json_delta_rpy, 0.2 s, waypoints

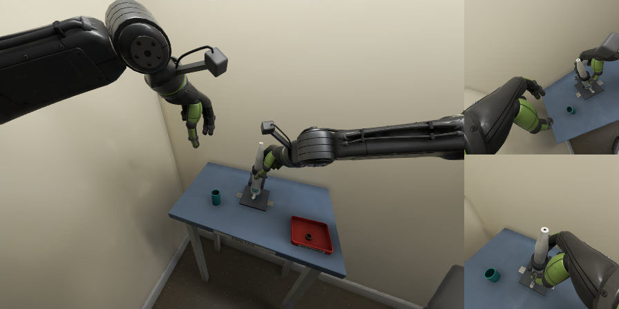R 470 -198 154, 22 44 -87, 89 -46 -1, 50, tips 15 15 124, 23 79 125, 6 80 126, -10 41 59, -22 41 53. L 468 -28 300, 0 -1 -100, -86 51 0, 52, tips 15 -13 124, 23 -80 125, 6 -80 125, -10 -40 66, -21 -39 59. Base. Camera 108 -22 486, 80 -19 -57, -23 -97 0

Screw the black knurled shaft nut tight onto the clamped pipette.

{"right": {"position": {"x": 0.1, "y": 0.1, "z": -1.2}, "rotation": {"roll": 0.0, "pitch": 0.1, "yaw": 15.1}, "thumb": {"thumb_x": -0.5, "thumb_y": -0.2, "thumb_z": -0.1}, "index": {"index_x": 0.9, "index_y": -0.7, "index_z": 0.6}, "middle": {"middle_x": 0.6, "middle_y": -0.7, "middle_z": 0.0}, "ring": {"ring_x": -0.1, "ring_y": 0.4, "ring_z": 3.9}, "little": {"little_x": 1.0, "little_y": -2.1, "little_z": 5.3}}, "left": {"position": {"x": 0.2, "y": 0.2, "z": 0.5}, "thumb": {"thumb_x": 0.1, "thumb_y": -0.1, "thumb_z": 0.0}, "index": {"index_x": 0.0, "index_y": 0.1, "index_z": 0.0}, "middle": {"middle_x": 0.0, "middle_y": 0.1, "middle_z": 0.0}, "ring": {"ring_x": 0.0, "ring_y": 0.0, "ring_z": -0.4}, "little": {"little_x": 0.2, "little_y": 0.0, "little_z": 0.0}}, "base": {"forward": -0.2, "left": 0.1, "turn_left": 0.0}}
